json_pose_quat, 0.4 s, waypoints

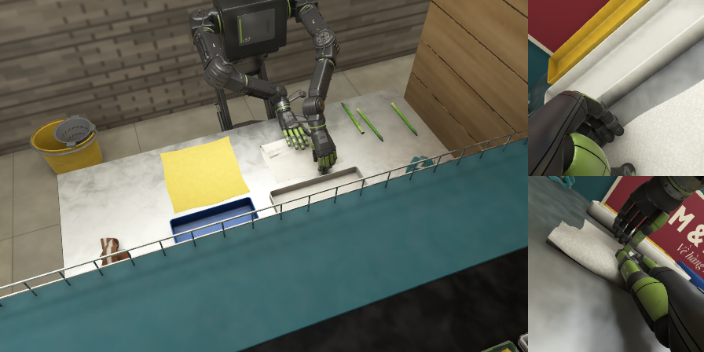R 533 19 818, 44 3 -90, 90 -1 44, 29, tips 55 104 74, 27 143 97, 4 154 102, -18 144 97, -40 123 85. L 710 33 875, 2 0 -100, -100 -1 -2, 33, tips 15 -22 124, 21 -71 125, 4 -71 125, -13 -72 121, -28 -73 109. Base. Camera 1711 -509 2164, -61 20 -77, 33 94 -2
{"right": {"position": [0.533, 0.019, 0.818], "rotation": [0.147, 0.691, 0.687, 0.170], "gripper": 0.029, "thumb": [0.055, 0.104, 0.074], "index": [0.027, 0.143, 0.097], "middle": [0.004, 0.154, 0.102], "ring": [-0.018, 0.144, 0.097], "little": [-0.040, 0.123, 0.085]}, "left": {"position": [0.710, 0.033, 0.875], "rotation": [0.007, -0.709, 0.705, -0.006], "gripper": 0.033, "thumb": [0.015, -0.022, 0.124], "index": [0.021, -0.071, 0.125], "middle": [0.004, -0.071, 0.125], "ring": [-0.013, -0.072, 0.121], "little": [-0.028, -0.073, 0.109]}, "base": [0.000, 0.000, 0.000]}

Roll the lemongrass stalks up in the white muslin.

{"right": {"position": [0.523, 0.019, 0.815], "rotation": [0.146, 0.690, 0.689, 0.166], "gripper": 0.031, "thumb": [0.056, 0.103, 0.076], "index": [0.026, 0.143, 0.097], "middle": [0.004, 0.153, 0.102]}, "left": {"position": [0.709, 0.032, 0.871], "rotation": [0.008, -0.709, 0.705, -0.006], "gripper": 0.034, "thumb": [0.016, -0.021, 0.125]}}
